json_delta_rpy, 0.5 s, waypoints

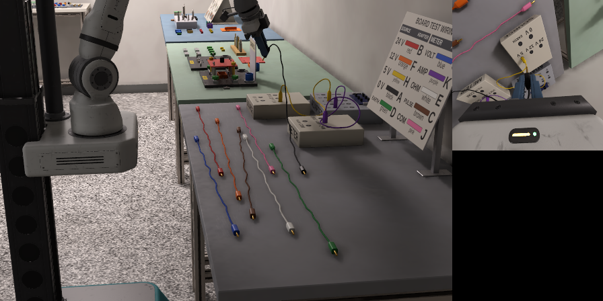R 585 240 226, 39 17 -91, 36 88 32, 11. Base. Camera 218 -1826 590, 11 94 -32, 99 -12 -1

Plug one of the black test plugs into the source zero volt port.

{"arm": {"position": {"x": -4.3, "y": 55.0, "z": -24.2}, "rotation": {"roll": -13.6, "pitch": -11.6, "yaw": 14.4}, "grip": 0.00}}
